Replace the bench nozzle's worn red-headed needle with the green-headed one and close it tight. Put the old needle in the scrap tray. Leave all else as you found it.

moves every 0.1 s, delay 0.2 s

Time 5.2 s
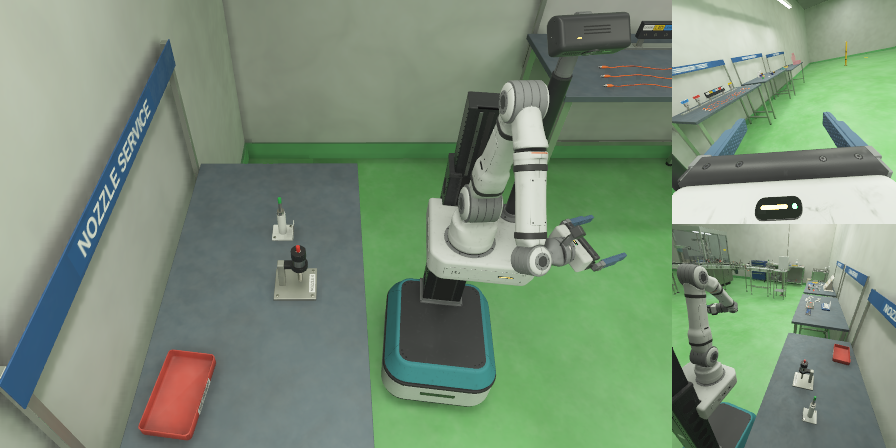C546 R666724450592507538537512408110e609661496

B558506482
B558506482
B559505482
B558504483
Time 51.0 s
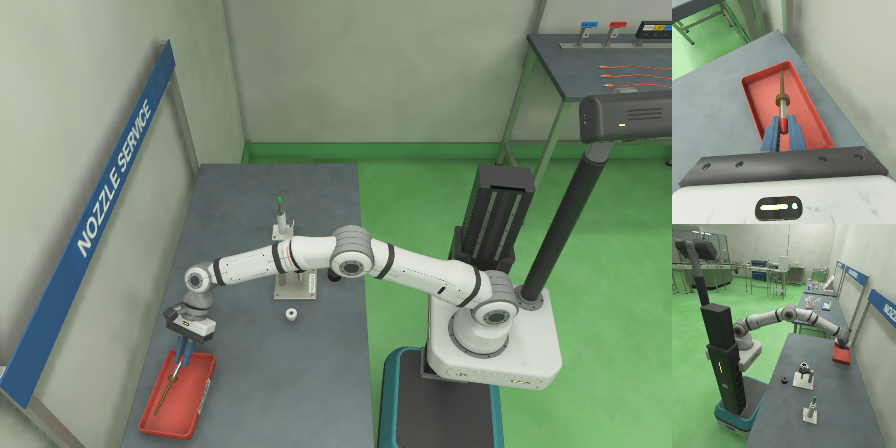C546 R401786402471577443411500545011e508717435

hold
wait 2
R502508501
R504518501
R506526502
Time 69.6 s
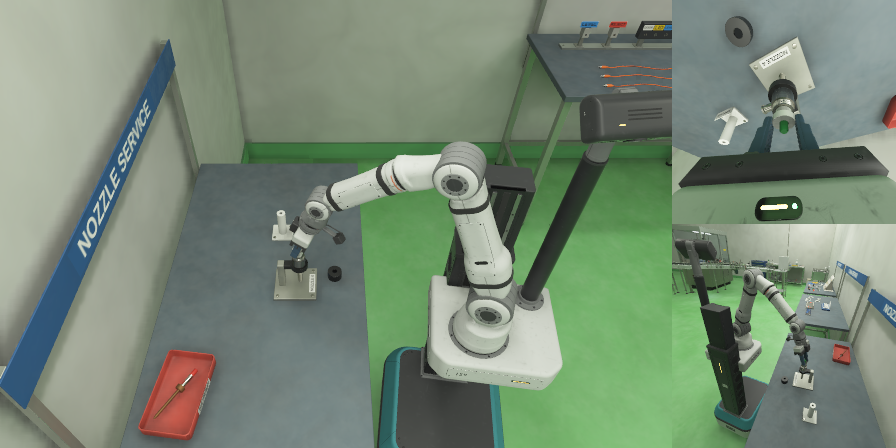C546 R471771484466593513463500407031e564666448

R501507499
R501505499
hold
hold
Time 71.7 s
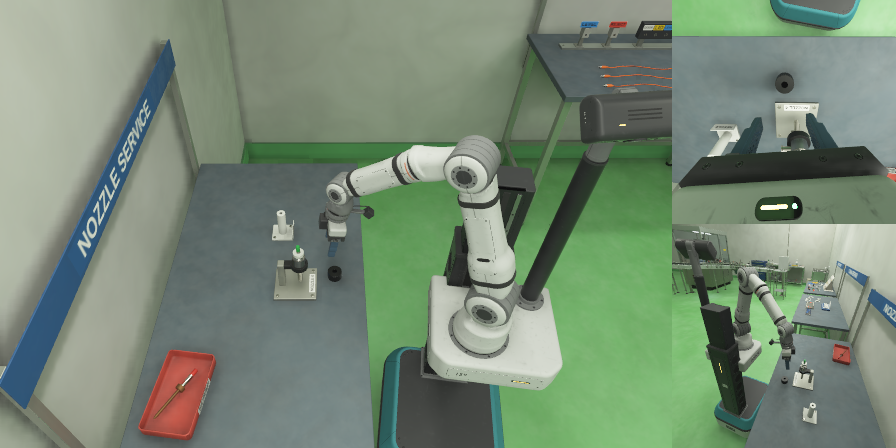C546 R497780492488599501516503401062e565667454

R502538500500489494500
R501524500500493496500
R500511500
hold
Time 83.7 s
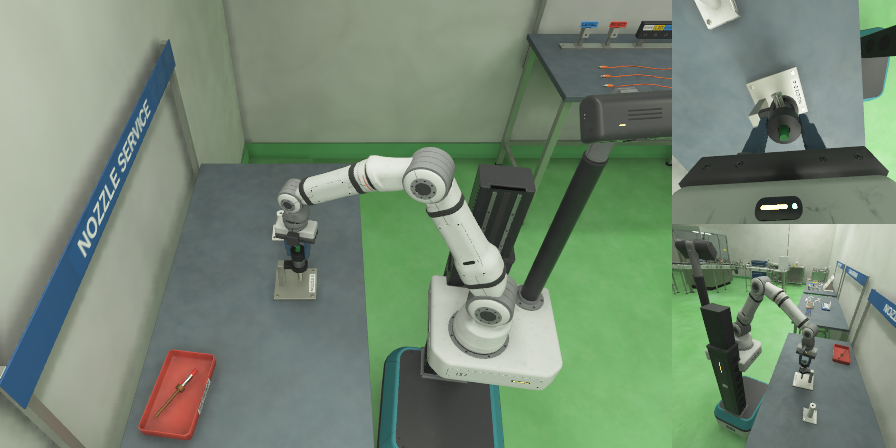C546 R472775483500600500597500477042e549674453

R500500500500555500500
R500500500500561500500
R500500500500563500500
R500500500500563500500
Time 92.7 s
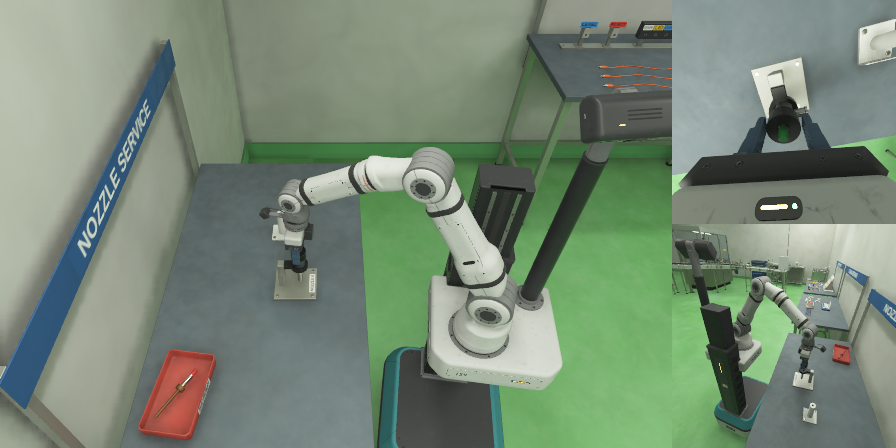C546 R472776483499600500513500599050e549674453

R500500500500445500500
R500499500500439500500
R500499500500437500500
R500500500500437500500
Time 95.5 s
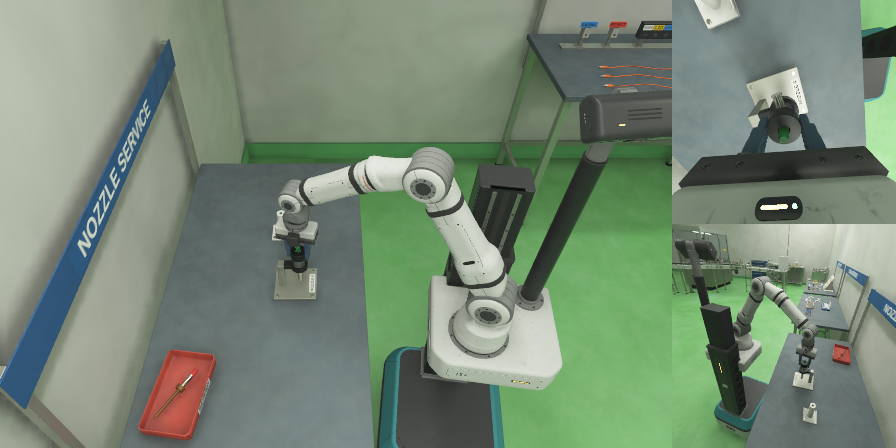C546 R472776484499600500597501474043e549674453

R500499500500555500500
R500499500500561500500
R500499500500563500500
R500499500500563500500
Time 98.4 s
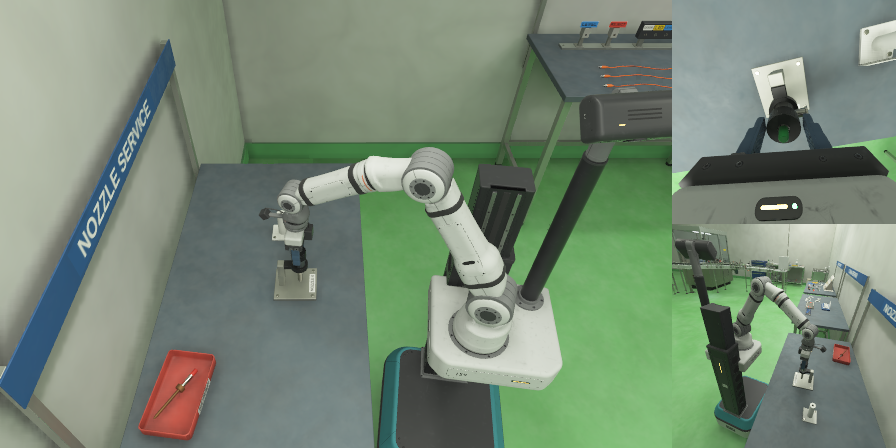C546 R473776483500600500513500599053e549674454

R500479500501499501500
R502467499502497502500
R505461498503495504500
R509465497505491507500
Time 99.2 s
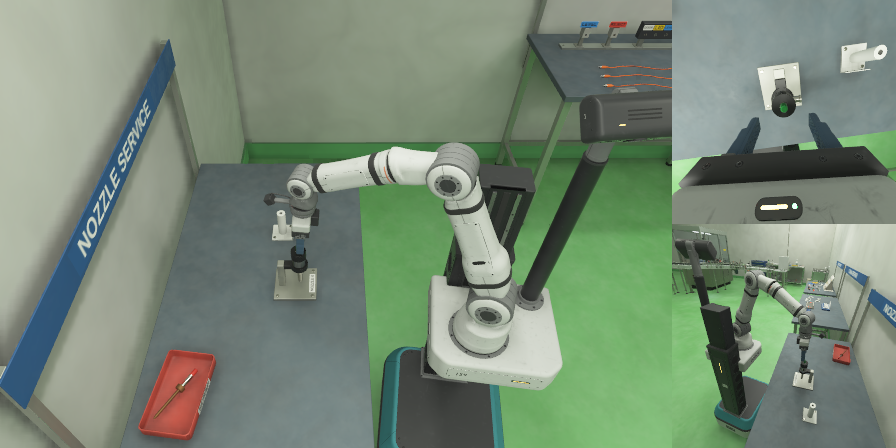C546 R476758482488599507499493600069e566665447

R512484495507487511500
R511486496506489509500
R508489496505491507500
R504494498502495504500
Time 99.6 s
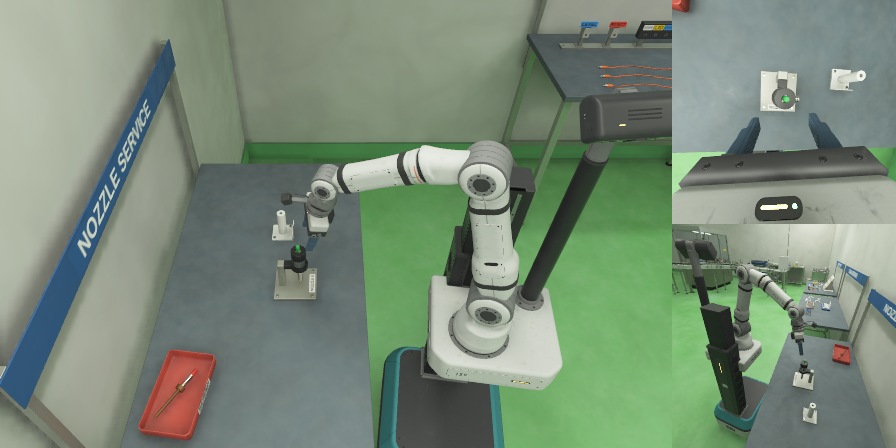C546 R481752480471595513483481597069e580661441

hold
hold
hold
hold
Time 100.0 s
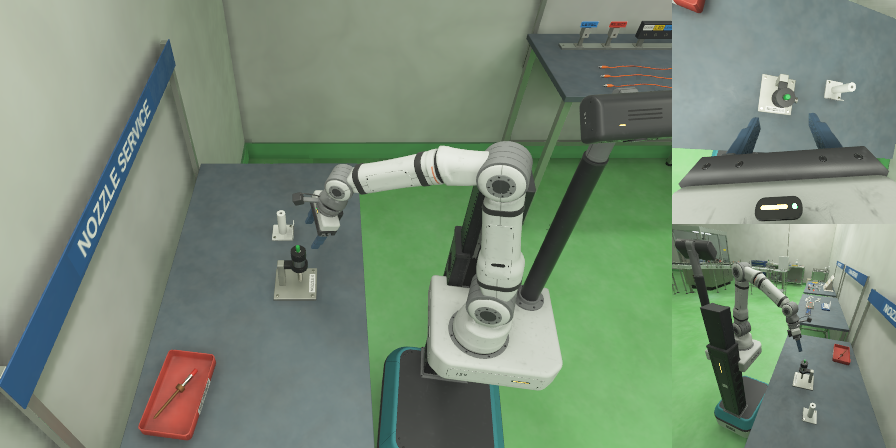C546 R483749479465593514478478595069e583660440

hold
hold
hold
hold
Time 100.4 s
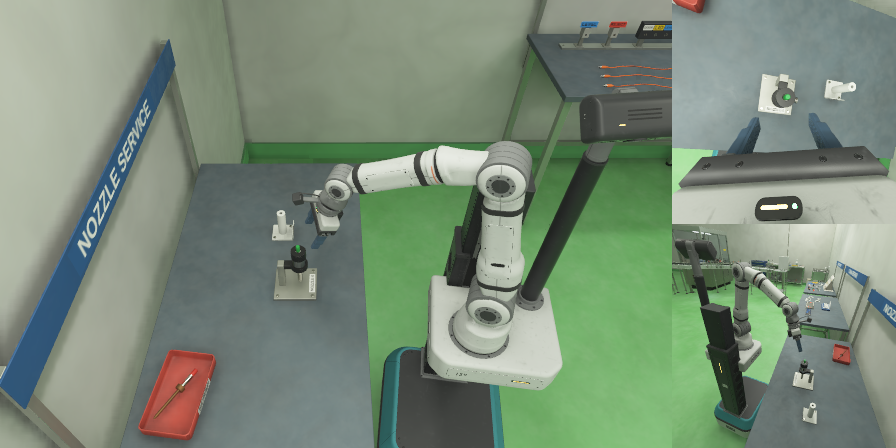C546 R483749479465593514478478595069e583660440

hold
hold
hold
hold
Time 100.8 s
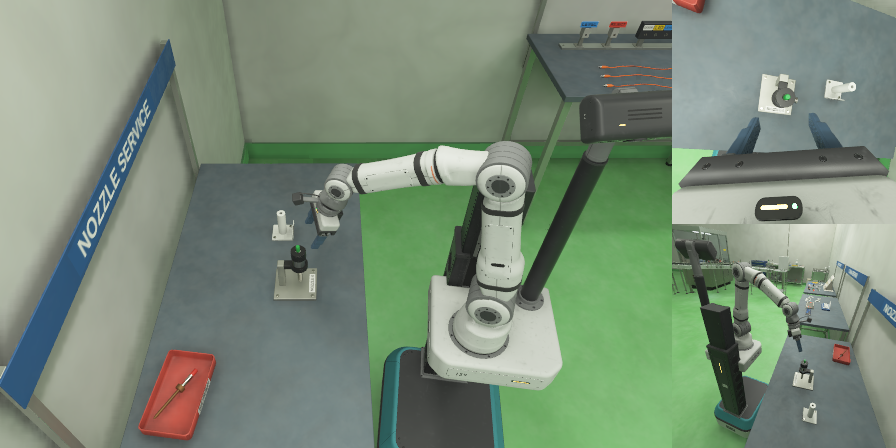C546 R483749479465593514478478595069e583660440

done
